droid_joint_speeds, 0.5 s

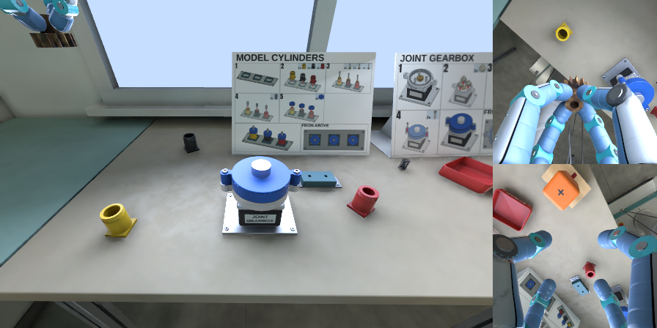R joints 63 103 -53 108 107 -94 -80, 360 -488 1178, 0 -1 -100, -23 97 -1, 62, tips 0 -37 123, 37 0 123, 0 38 123, -38 0 123. L joints 94 63 -71 113 -73 92 71, 401 202 1175, -1 0 -100, 100 1 -1, 11, tips 0 12 122, 13 0 123, 0 -12 123, -12 0 123. Torso joints 550. Base. Head 0 35. Camera 164 0 1161, 82 0 -58, 0 -100 0

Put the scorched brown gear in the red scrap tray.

[0.00, 0.03, 0.00, 0.02, 0.01, 0.01, 0.00, 0.50, 0.000, 0.000, 0.000, 0.000, 0.000, 0.000, 0.000, 0.000, 0.000, 0.000, 0.000, 0.000, 0.00, 0.01, 0.01, 0.03, 0.00, 0.00, 0.02, 1.00, 0.000, 0.000, 0.000, 0.000, 0.002, 0.000, 0.002, -0.002, 0.002, 0.000, 0.002, 0.002, 0.000, -0.035, 0.007, -0.100, 0.00, 0.00]
